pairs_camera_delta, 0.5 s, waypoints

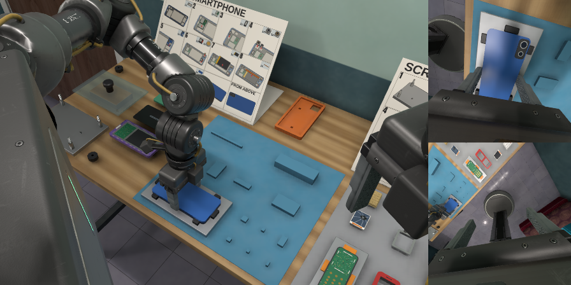R 163 93 330, 1 69 73, 43 65 -62, 110. L -67 121 924, 1 69 72, 58 -59 56, 74. Base. Camera 787, -1 -69 -73

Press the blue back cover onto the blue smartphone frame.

R: position x=+0 y=+0 z=+0 | L: position x=+0 y=+0 z=+0 grip=+5 | base forward=+0 left=+0 turn_left=+0.0
